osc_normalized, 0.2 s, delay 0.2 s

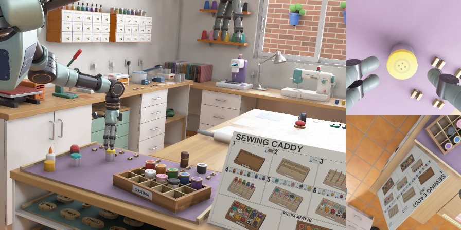R 625 4 1413, 0 0 -100, 0 100 0, 126, tips 0 -75 146, 12 74 147, -12 74 147. L 386 646 921, 0 0 -100, 26 96 0, 55, tips 0 37 145, 12 -35 146, -12 -36 146. Base. Camera 245 -1092 1436, 22 95 -21, 98 -20 7

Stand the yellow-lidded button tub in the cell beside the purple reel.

[0.000, 0.000, 0.000, 0.000, 0.000, 0.000, -1.00, 0.000, 0.000, 0.000, 0.000, 0.000, 0.000, 0.000, 0.000, 0.000, 0.002, 0.003, -0.016, 0.000, 0.000, 0.000, 0.12, 0.000, 0.000, 0.000, 0.000, 0.000, 0.000, 0.000, 0.000, 0.000, 0.000, 0.000, 0.000]
